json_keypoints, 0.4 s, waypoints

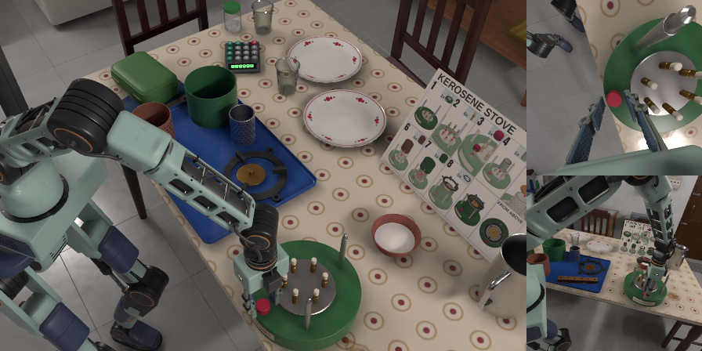R 564 15 854, 0 0 -100, 57 82 0, 44. Base. Camera 803 -515 1958, -26 60 -76, 93 38 -2
{"arm": {"points": [563.9, 15.1, 973.6, 545.8, -11.7, 853.7, 582.7, 41.2, 853.6]}, "base": [0.0, 0.0, 0.000]}

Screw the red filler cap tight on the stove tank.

{"arm": {"points": [563.2, 15.1, 972.9, 569.9, -16.7, 853.0, 557.8, 46.7, 852.9]}, "base": [-0.1, 0.2, 0.000]}
